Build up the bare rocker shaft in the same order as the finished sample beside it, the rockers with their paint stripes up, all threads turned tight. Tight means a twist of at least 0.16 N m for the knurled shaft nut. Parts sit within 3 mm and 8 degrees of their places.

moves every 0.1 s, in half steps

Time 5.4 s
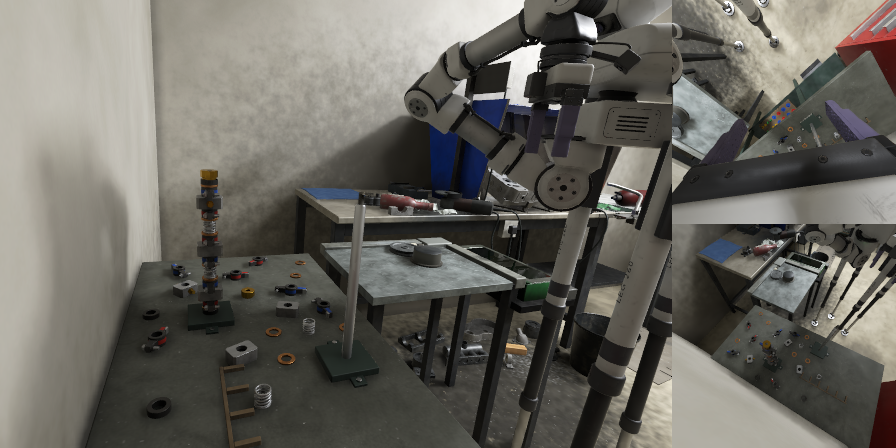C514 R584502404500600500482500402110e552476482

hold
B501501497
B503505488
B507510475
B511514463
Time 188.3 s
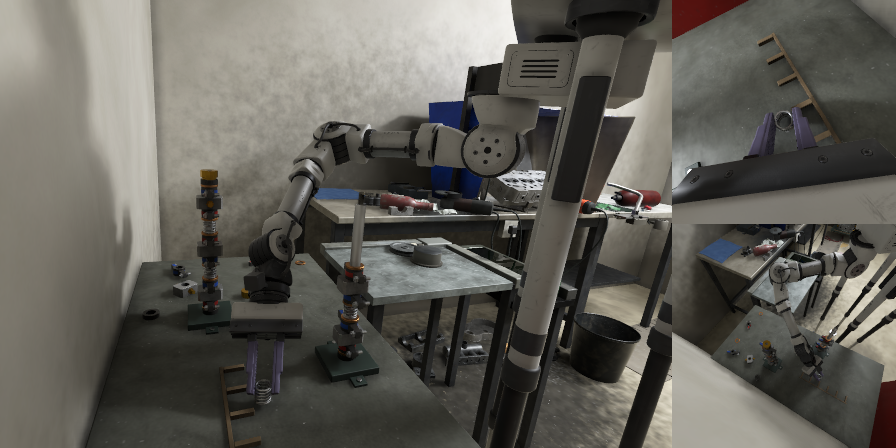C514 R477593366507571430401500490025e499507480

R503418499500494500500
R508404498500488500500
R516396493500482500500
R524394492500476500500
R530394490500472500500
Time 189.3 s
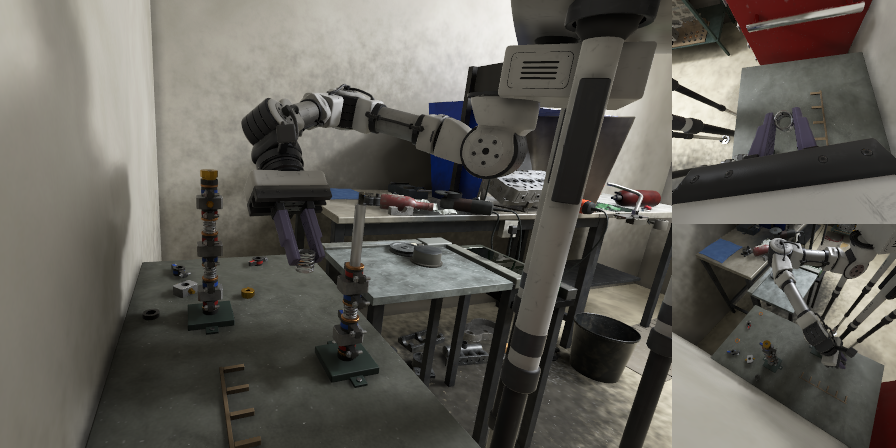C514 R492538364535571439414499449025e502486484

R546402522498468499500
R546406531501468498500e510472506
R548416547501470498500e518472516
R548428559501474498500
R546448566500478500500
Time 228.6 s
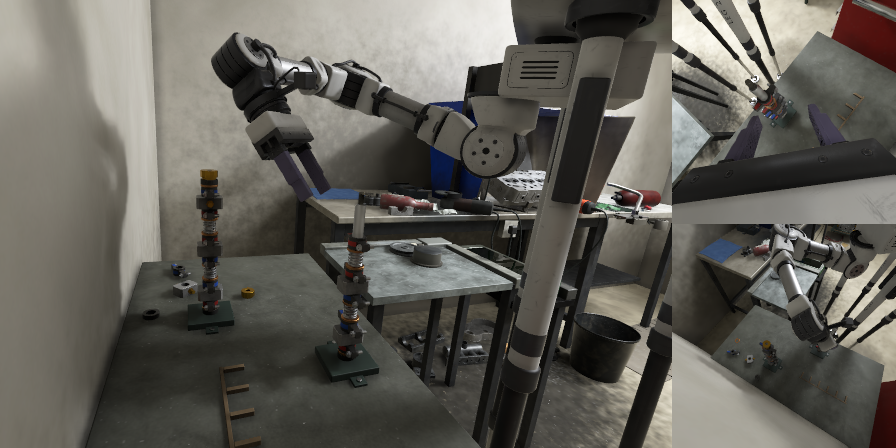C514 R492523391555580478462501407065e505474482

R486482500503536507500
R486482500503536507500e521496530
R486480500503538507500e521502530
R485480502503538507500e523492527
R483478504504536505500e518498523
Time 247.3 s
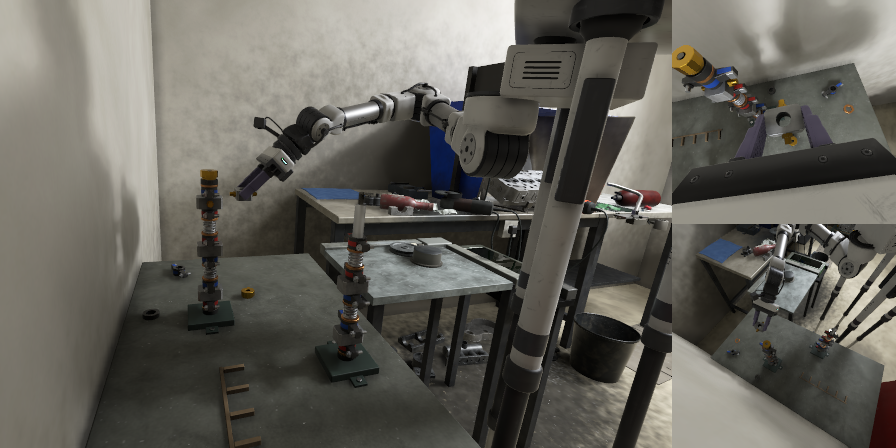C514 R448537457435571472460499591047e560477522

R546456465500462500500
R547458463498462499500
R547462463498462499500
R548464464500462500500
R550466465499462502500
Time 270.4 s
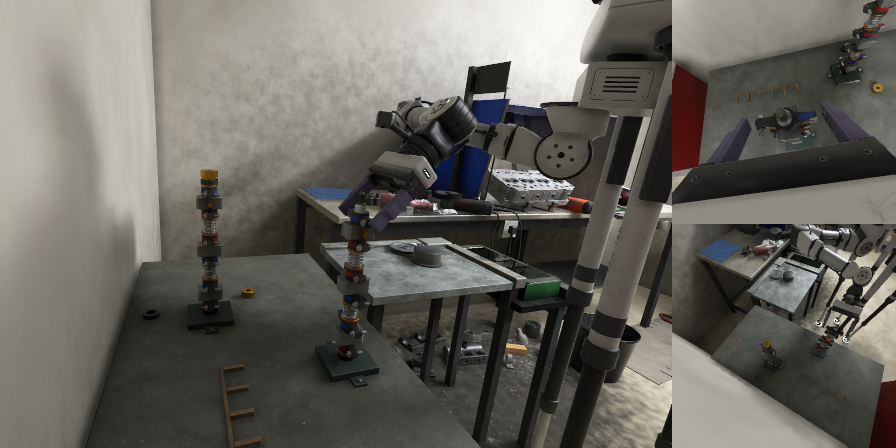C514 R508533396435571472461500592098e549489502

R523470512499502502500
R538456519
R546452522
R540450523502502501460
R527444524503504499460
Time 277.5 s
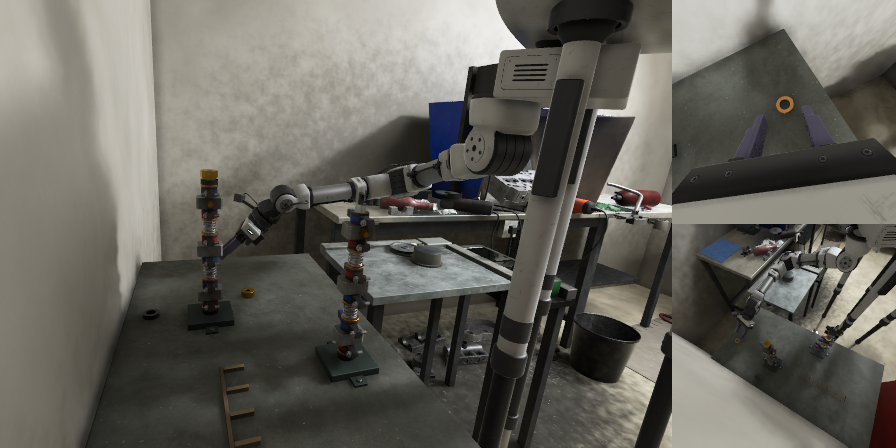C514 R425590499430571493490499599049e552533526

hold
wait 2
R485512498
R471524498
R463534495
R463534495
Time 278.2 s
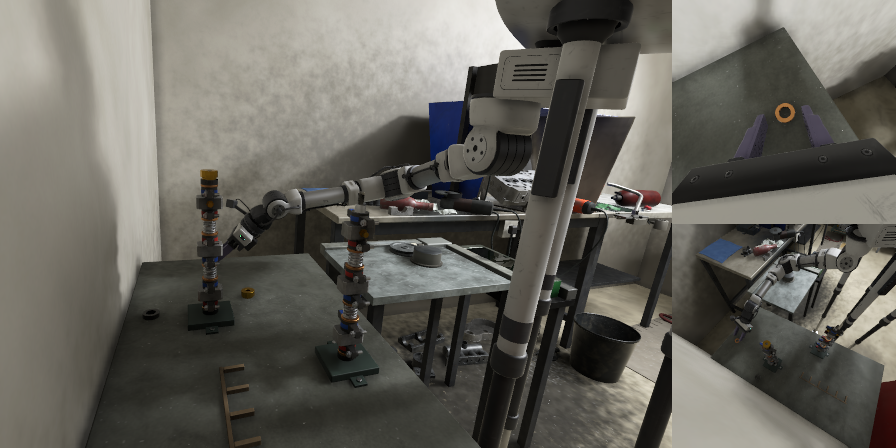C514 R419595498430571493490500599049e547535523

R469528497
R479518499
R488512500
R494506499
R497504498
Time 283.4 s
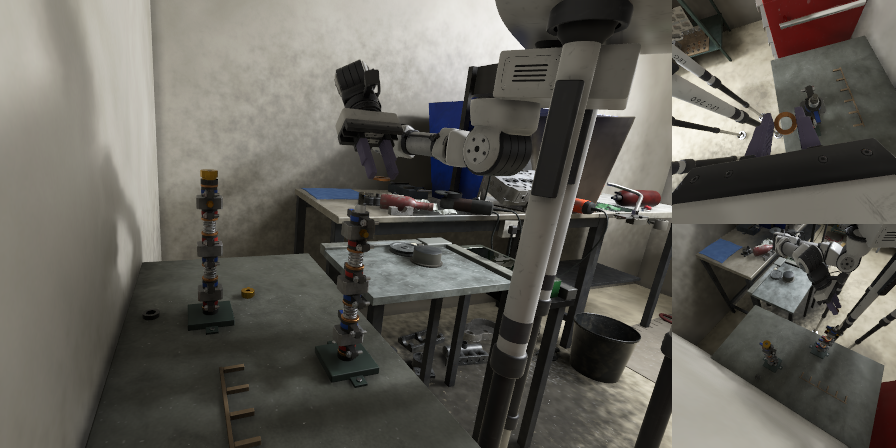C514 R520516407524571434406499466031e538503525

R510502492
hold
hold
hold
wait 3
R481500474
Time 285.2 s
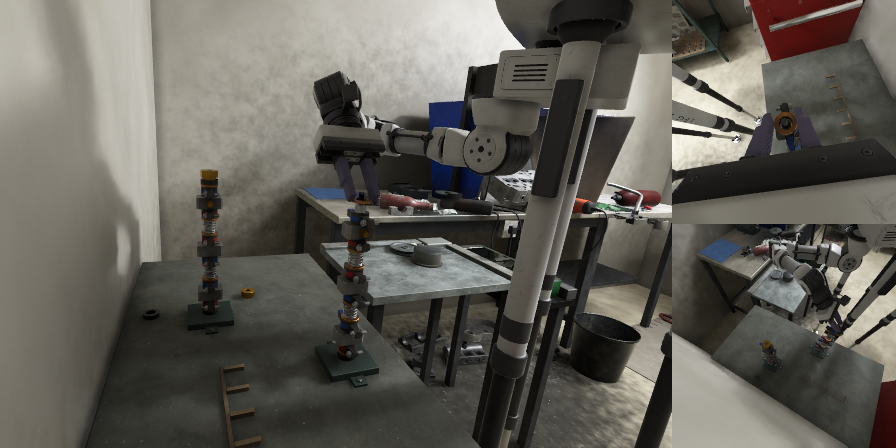C514 R510525394525571434407500464031e525502515

R500512500e502500504
R500514500
R500516500
R500512500
R500506500
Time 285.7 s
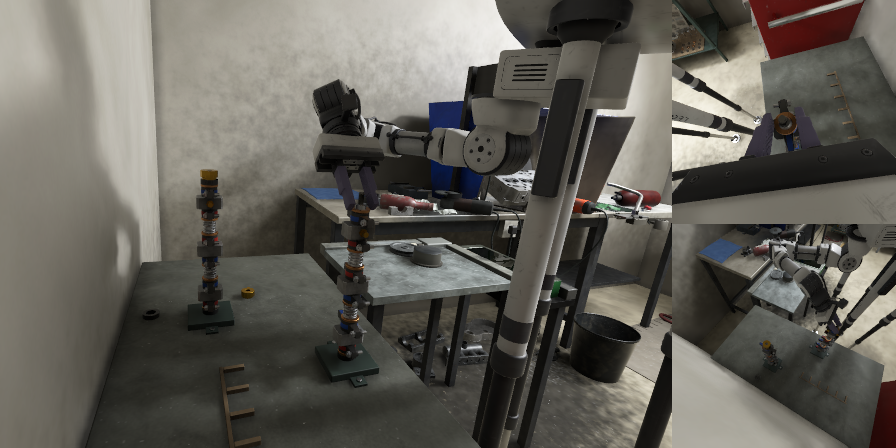C514 R510528394525571434407500465031e525503516

R500504500
R500506500
R500506500
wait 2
R500506500501500498519
hold
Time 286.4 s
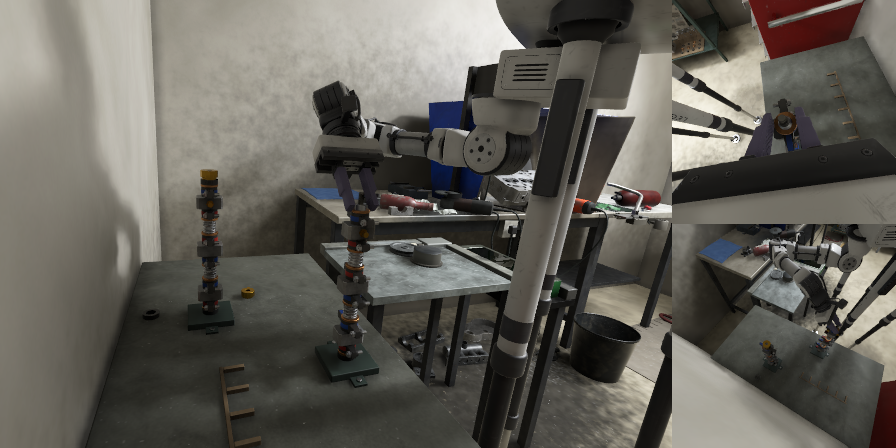C514 R510528394525571434406500465031e525504516

hold
hold
hold
hold
R496486510
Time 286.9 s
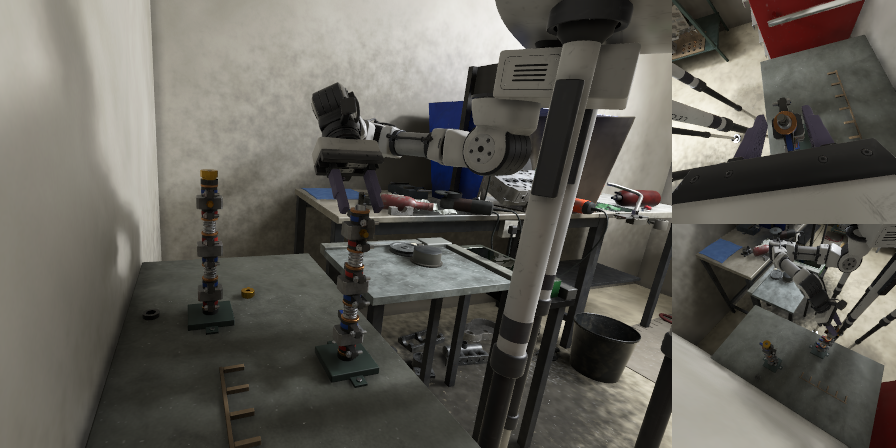C514 R510529394525571434406500465050e525504516

R488464526
R480452547
R471450562
R459458573500502500500
R446472579500506500500
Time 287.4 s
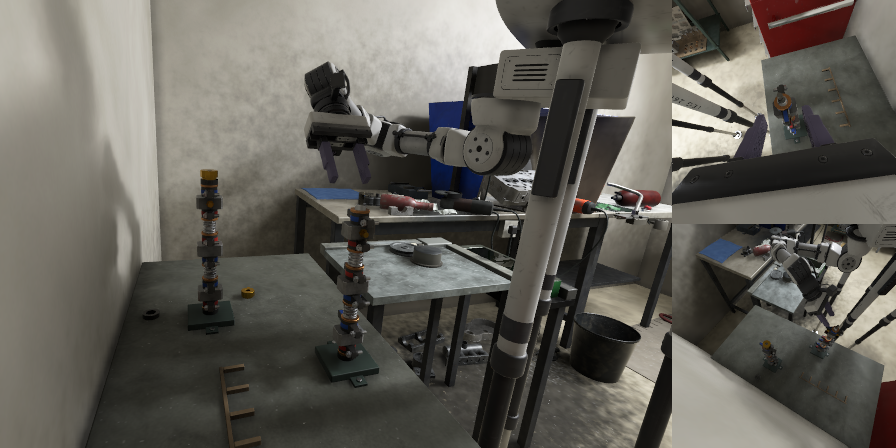C514 R504518407524571434406500465050e532503521

R435482582500508500500
R429490583500510500500
R425496583500510500500
R419500579500512500500
R417504575500512500500
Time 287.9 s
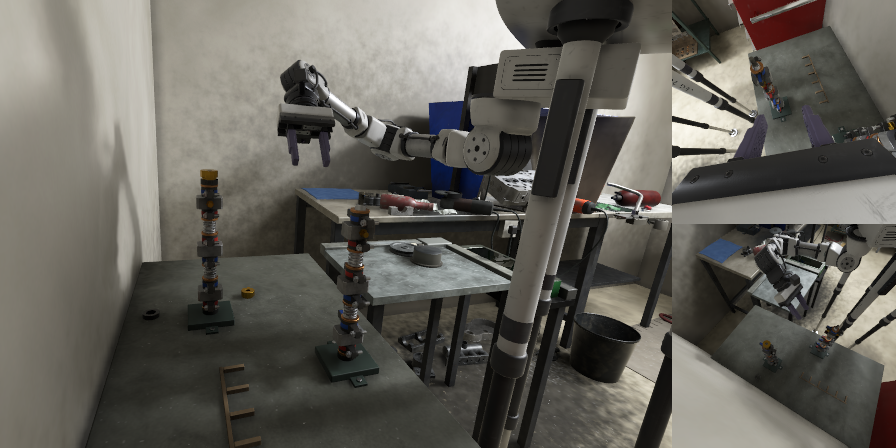C514 R485515430518570431403500474050e538505525

R415508572502512501500e497496498
R413514571502512501500e493494496
R411518567502514501500
R408524560502514501500
R405528554500514500500
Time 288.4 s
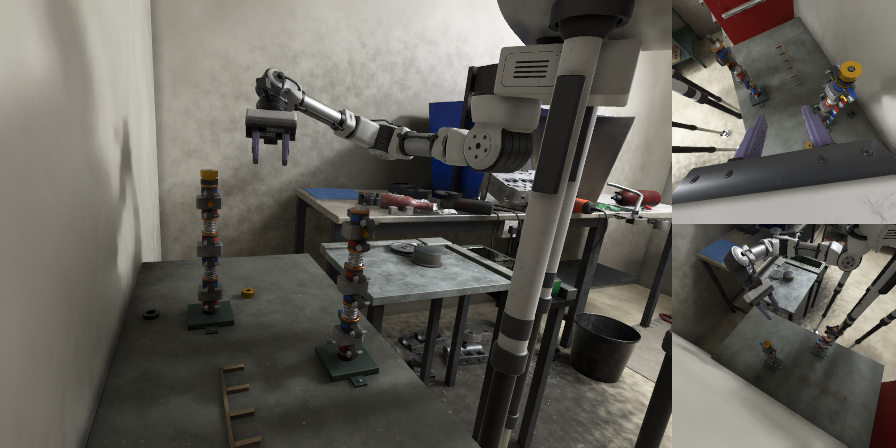C514 R463519449510571430401500486050e535505523

R402536547500516500500
R402544540502516501500
R404554529502514501500
R407562517502514501500
R412572501502514501500
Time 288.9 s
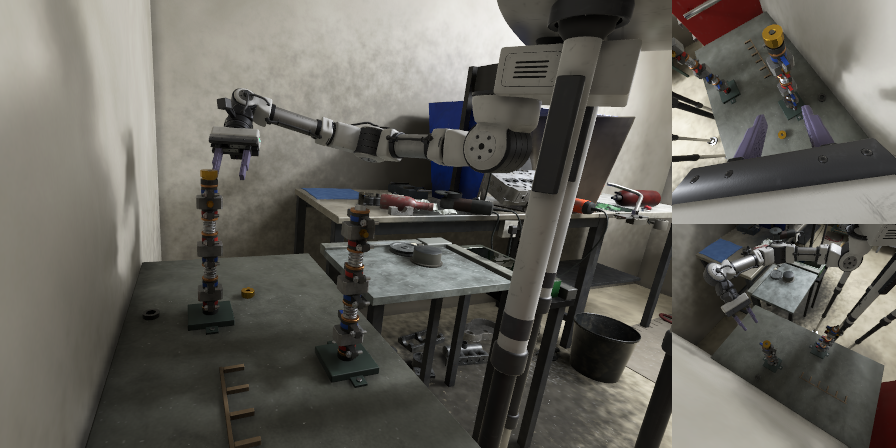C514 R438531460502570429400501498050e524507514

R419580487502514501500
R427586473502514501500
R438590463502514501500
R448592455502514501500
R456592449502512501500
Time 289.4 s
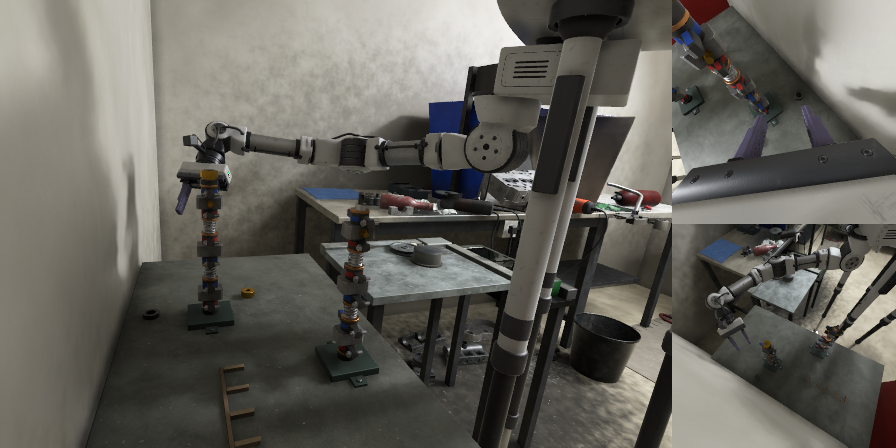C514 R420554454493571430401501510050e513516502

R464592444501512503500
R471594441501510503500
R477592443500508500500
R484584447500506500500
R487572457
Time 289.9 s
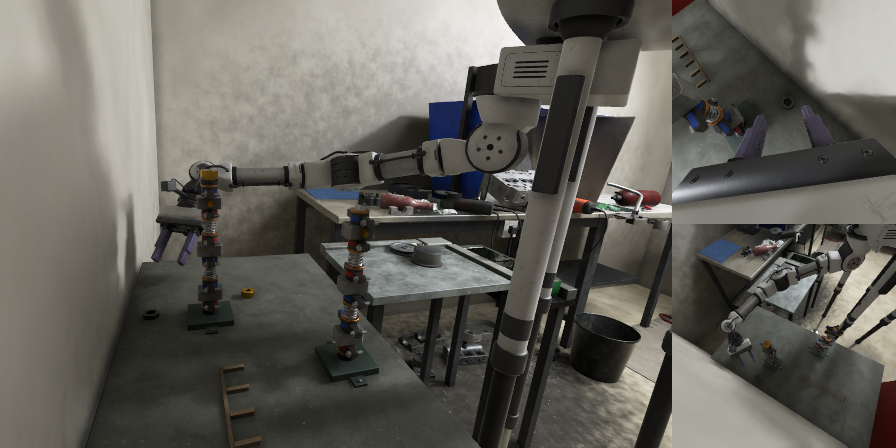C514 R412578439488571430402500518050e508526490

R492560464
R495548473
R497536482
R497522489
R499510494
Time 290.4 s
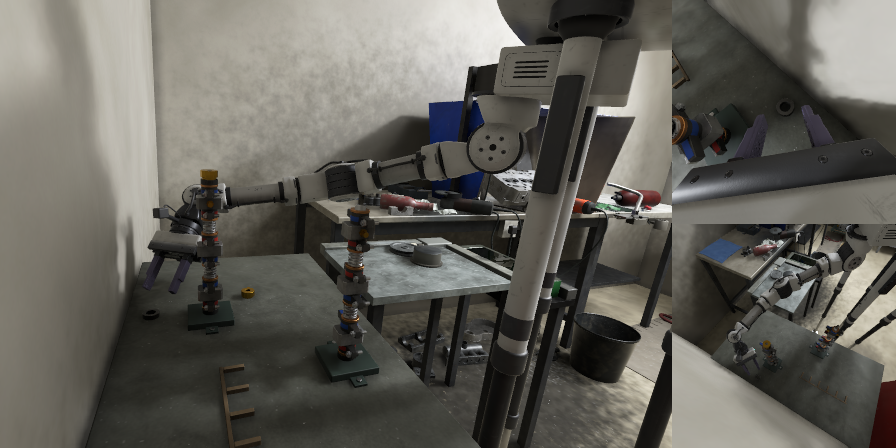C514 R411589433487571430402500518050e506531483

hold
hold
hold
hold
R497510489e498512496
R496522476
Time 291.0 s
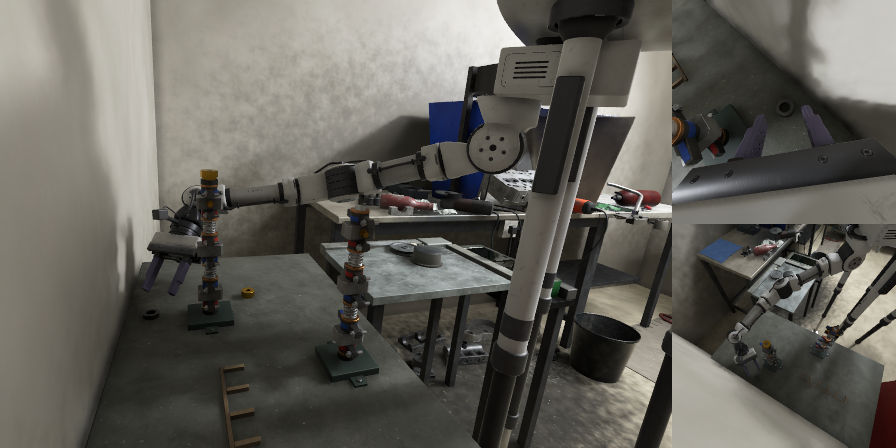C514 R410590432487571431402500518050e506532482

R496530469
R495528471
R495524473
R496518481
R497512489
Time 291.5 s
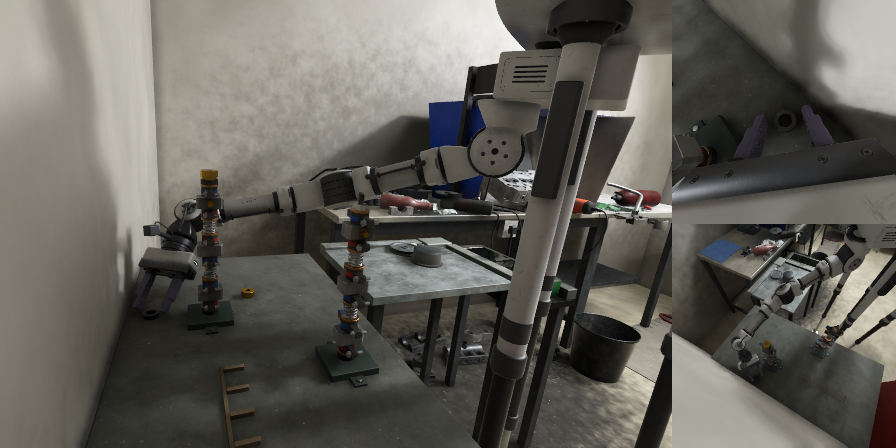C514 R409597425487571431402500518050e504535475

R499506494
hold
hold
R500502500502500501460
R500502500502500501460
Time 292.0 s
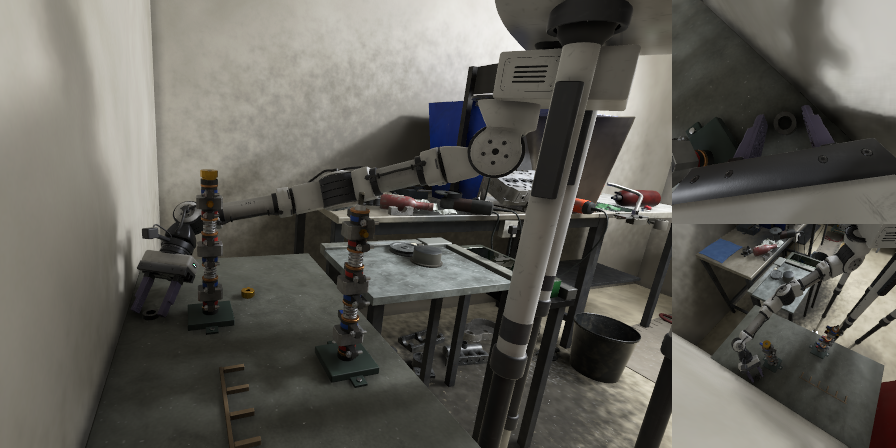C514 R409598424487571431402500518050e504535474

R500500500500500500460
hold
R500500500500500500462
hold
hold
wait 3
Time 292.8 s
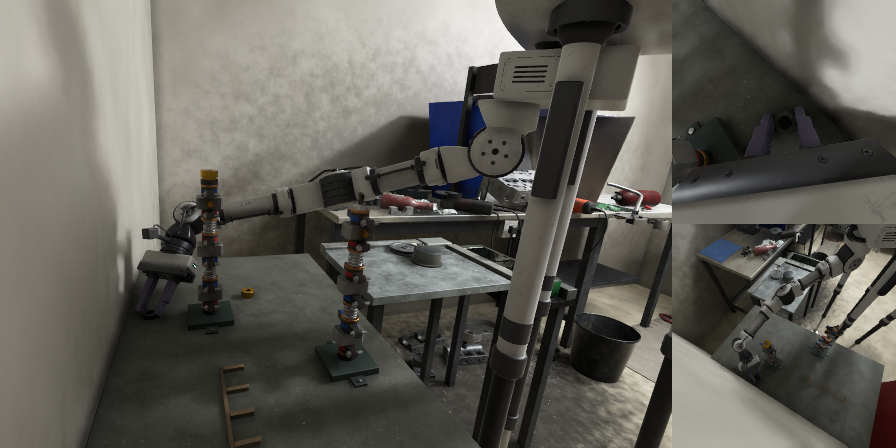C514 R409598424487571431402500518031e504535474

R500474500
R500448504
R505436527
R513440551
R520442567
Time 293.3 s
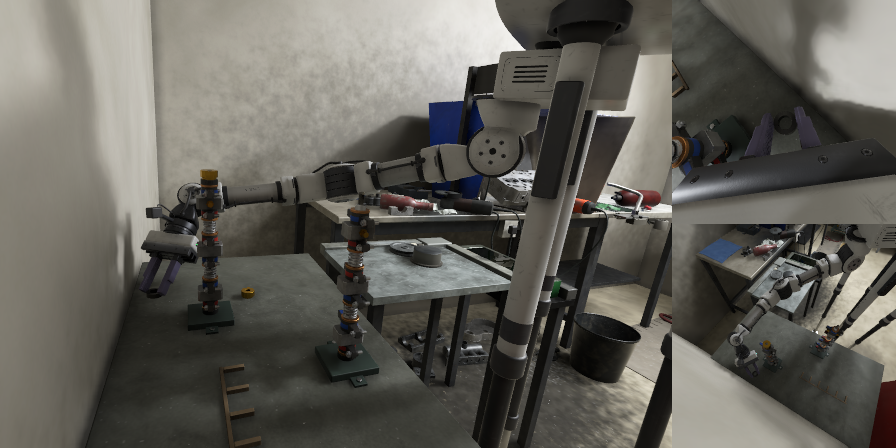C514 R410586430486571431402499519031e506531484

R526440571
R535434569
R541430566
R547424560
R551422554500496500500
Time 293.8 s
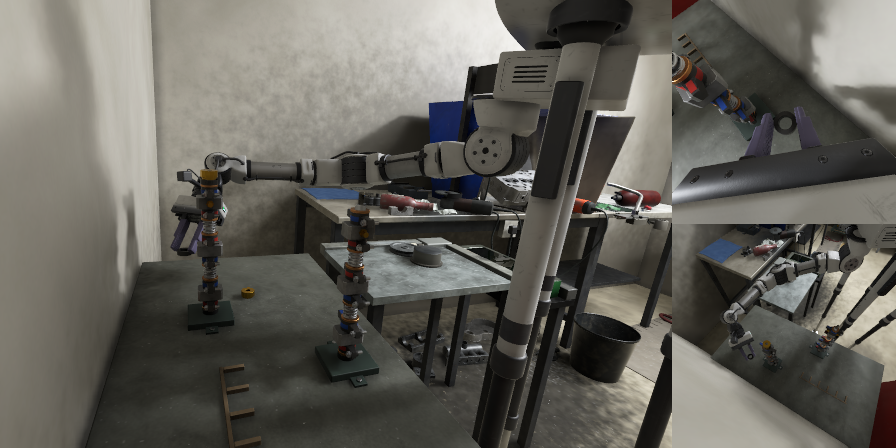C514 R420568447486571431402499519031e517525503

R558420543501492498500
R562420537499486497500
R567418528498482499500
R570418520498480499500
R574418511500478500500
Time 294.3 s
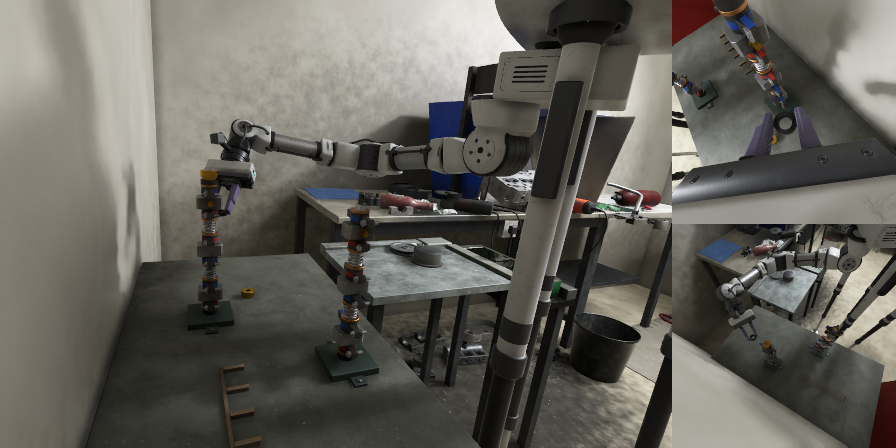C514 R437547456495571430400500507031e527517516

R574418502500476500500
R578420492498474499500
R579422483498472499500
R580426475498472499500
R581430466499474497500
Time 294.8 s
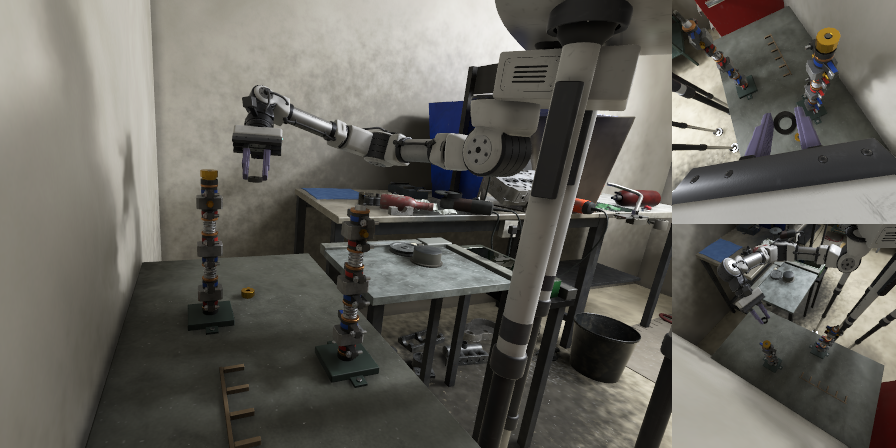C514 R458526453511572431401499484031e533509522

R580434456498474499500
R580440448498472499500
R577446442498472499500e492472497
R573452433500474500500e486476491
R571460424500476500500e478484486
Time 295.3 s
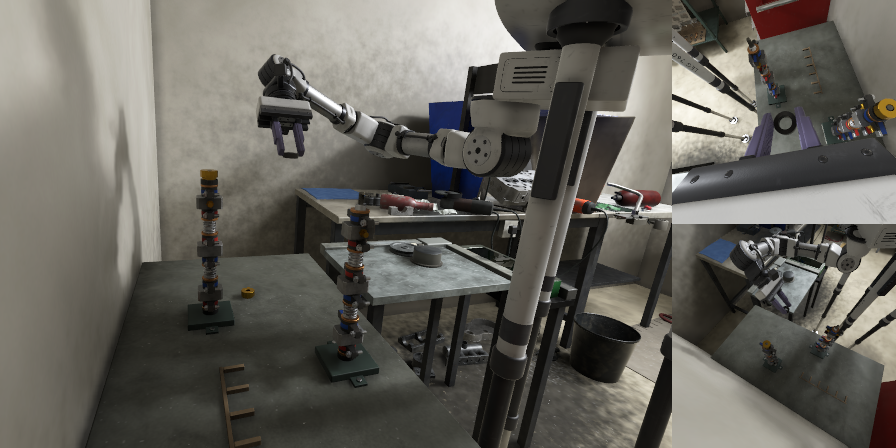C514 R479511439527572436408500462031e533503522

R567470419498476499500
R565480416498478499500
R560486412498480499500e464486470
R556494407498484499500e462484467
R552504405498486499500
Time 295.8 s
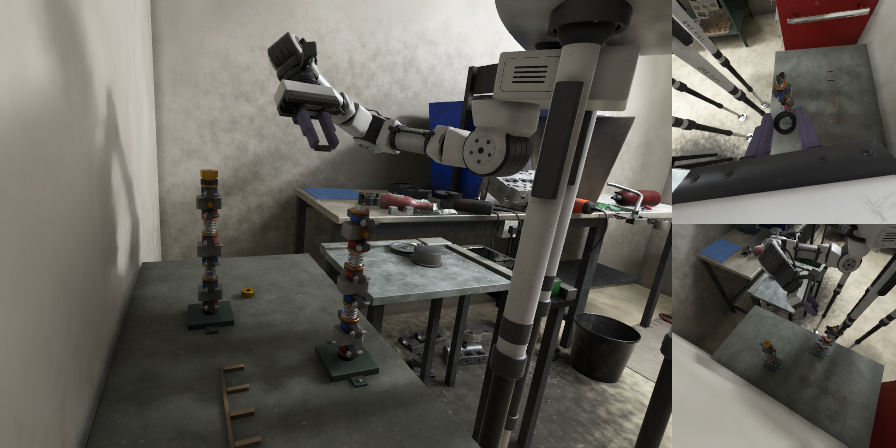C514 R495506416539571442417500445031e524499514

R549512408
R546520411500498500500
R544526422
R540528433
R535526449
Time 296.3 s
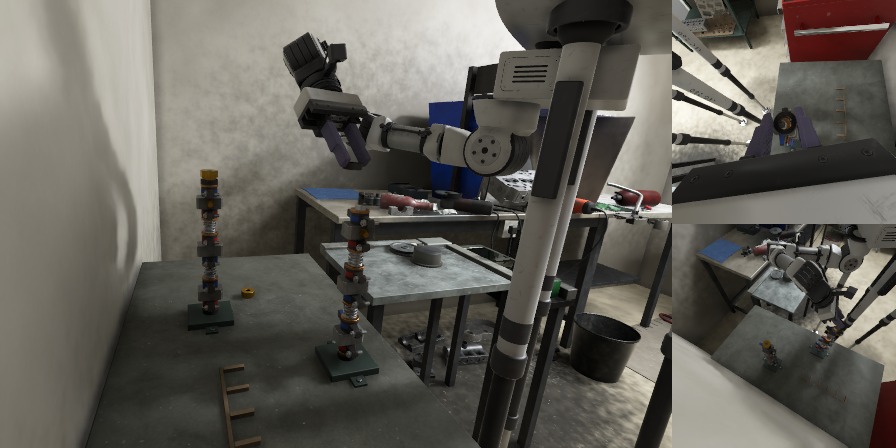C514 R507512393541571443419500442031e515498505

R531522465
R527518479
R520512487
R511506493
hold
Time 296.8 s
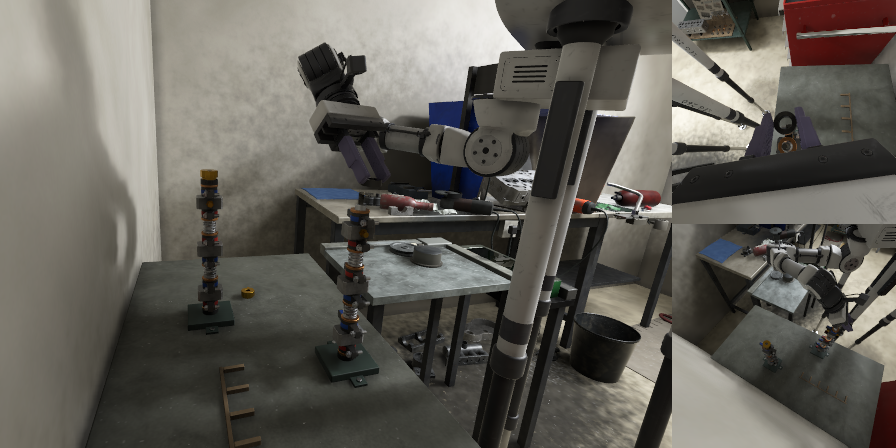C514 R513516387541571443419500442031e513499503

hold
hold
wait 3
R493500515
R489502529
R489508533
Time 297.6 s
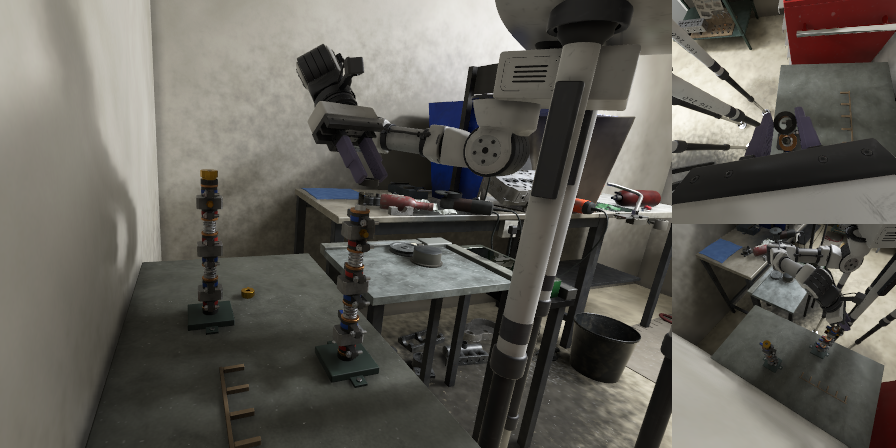C514 R512516390541571443419500442031e515500505

R491512530
R493514519
R496516510
R499520502
R500524500
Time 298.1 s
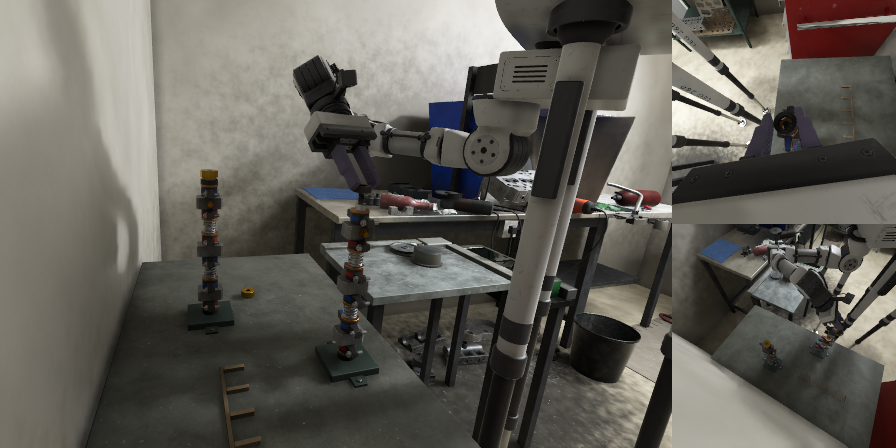C514 R511520394541571443419500442031e518503508

R500524500
R500518500
R500514500e502500501
R500512500e502500501
R500510500e502506504
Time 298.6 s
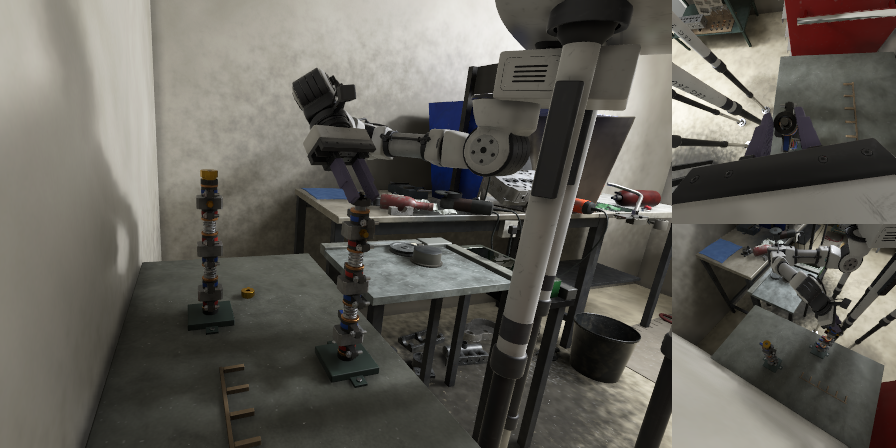C514 R511525394541571443419500442031e518505509

R500510500e502508504
R499510502e502506501
R500508500e502500501
R500506500
hold
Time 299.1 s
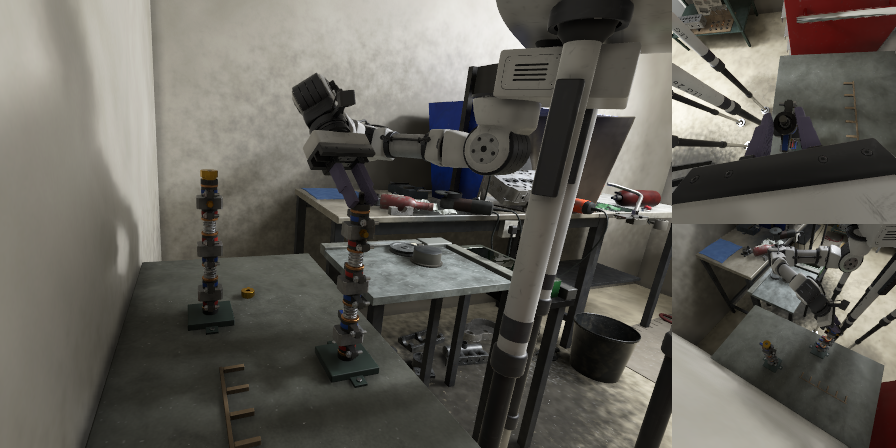C514 R511527394541571443419500442031e519506509

hold
R500506500500500500519
hold
hold
hold
hold
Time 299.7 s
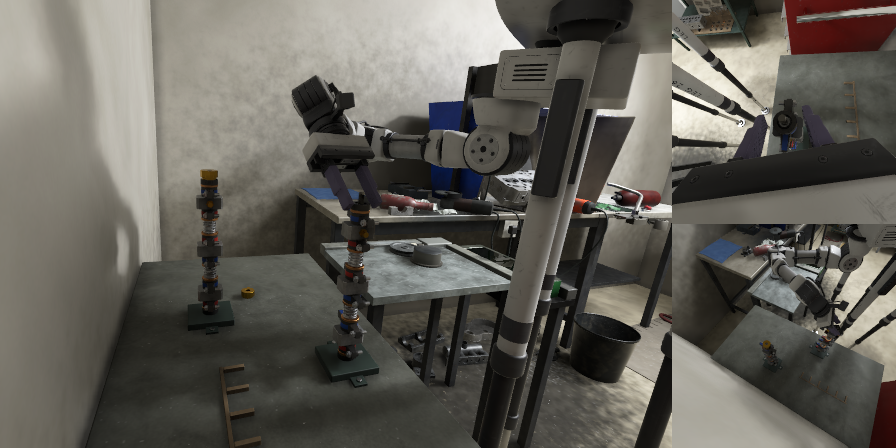C514 R511528394541571443419500442050e519507509

hold
R493488507
R483468523
R472454537500502500500
R465454544502504501500
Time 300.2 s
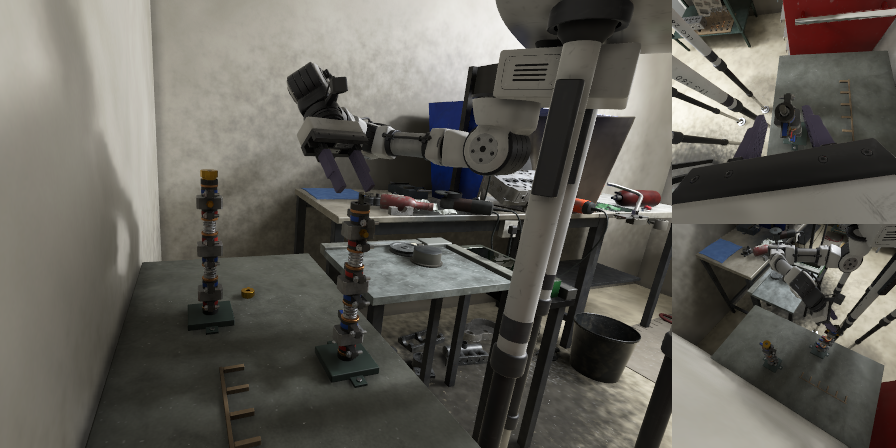C514 R507520400540571442418500443050e520505511

R460474553503506502500
R453502560505512503500
R445528565506520501500
R441548567508526503500
R441560567511528505500
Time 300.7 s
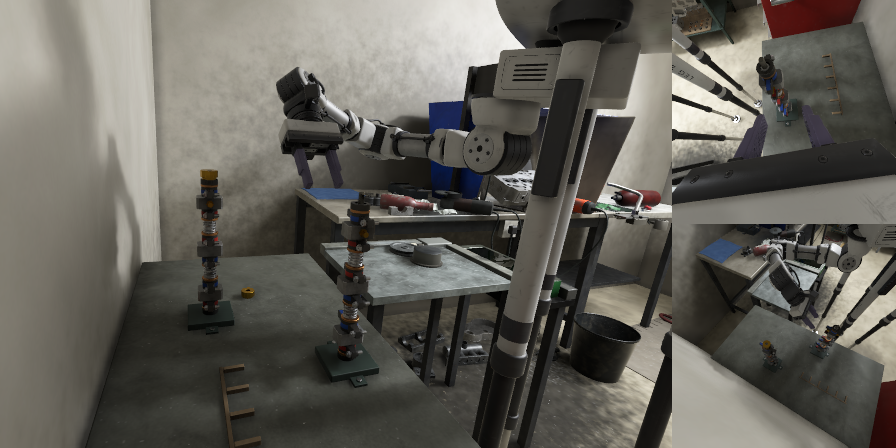C514 R493525417528575441410500457050e529505519

R441566564513530506500
R443570561513534506500e543504529
R445572558513534506500e537504523
R449572555514534504500e534502521
R448572552512534503500
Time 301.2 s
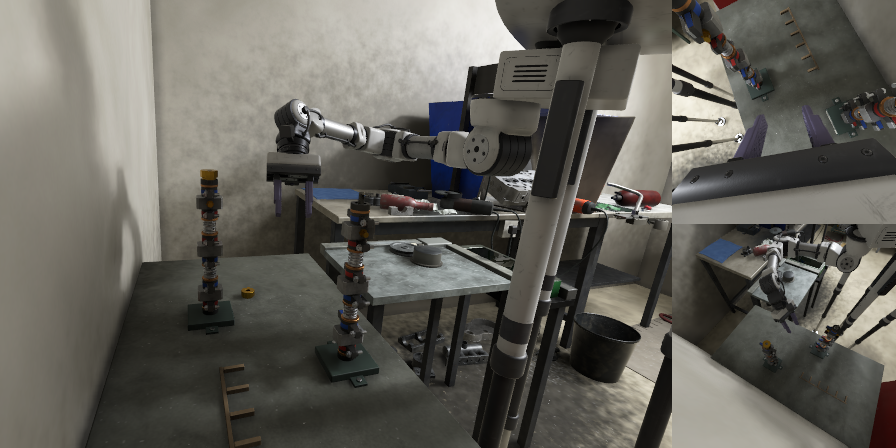C514 R479545434508583445401500487050e539507525

R448574552513534501500
R449574551513534501500
R451578552513534501500
R450582549513534501500
R449582548513532499500
